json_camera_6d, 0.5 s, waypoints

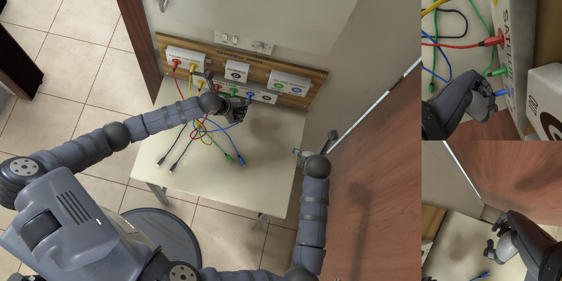R 294 45 1286, -43 -28 85, 77 37 52, 11, tips 18 29 106, 18 65 108, 6 44 74, -10 41 66, -22 40 59. L 140 -126 1390, 93 -12 36, 31 -28 -91, 0, tips 18 -37 106, 19 -57 108, 6 -44 74, -10 -40 66, -22 -39 60. Base. Camera 1368, 0 -31 -95
{"right": {"position": [0.294, 0.045, 1.286], "rotation": [0.465, -0.883, -0.057, 0.772, 0.373, 0.515], "gripper": 0.011, "thumb": [0.018, 0.029, 0.106], "index": [0.018, 0.065, 0.108], "middle": [0.006, 0.044, 0.074], "ring": [-0.010, 0.041, 0.066], "little": [-0.022, 0.040, 0.059]}, "left": {"position": [0.140, -0.126, 1.390], "rotation": [-0.209, -0.952, 0.222, 0.314, -0.280, -0.907], "gripper": 0.000, "thumb": [0.018, -0.037, 0.106], "index": [0.019, -0.057, 0.108], "middle": [0.006, -0.044, 0.074], "ring": [-0.010, -0.040, 0.066], "little": [-0.022, -0.039, 0.060]}, "base": [0.000, 0.000, 0.000]}

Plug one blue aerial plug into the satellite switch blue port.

{"right": {"position": [0.295, 0.044, 1.286], "rotation": [0.465, -0.883, -0.058, 0.771, 0.373, 0.516], "gripper": 0.011, "thumb": [0.018, 0.028, 0.107], "index": [0.017, 0.066, 0.108], "middle": [0.006, 0.044, 0.074], "ring": [-0.010, 0.041, 0.066], "little": [-0.021, 0.040, 0.059]}, "left": {"position": [0.144, -0.137, 1.394], "rotation": [-0.236, -0.928, 0.289, 0.332, -0.356, -0.873], "gripper": 0.001, "thumb": [0.018, -0.036, 0.106], "index": [0.019, -0.057, 0.108], "middle": [0.006, -0.044, 0.074], "ring": [-0.010, -0.040, 0.066], "little": [-0.021, -0.039, 0.059]}, "base": [0.000, 0.000, 0.000]}
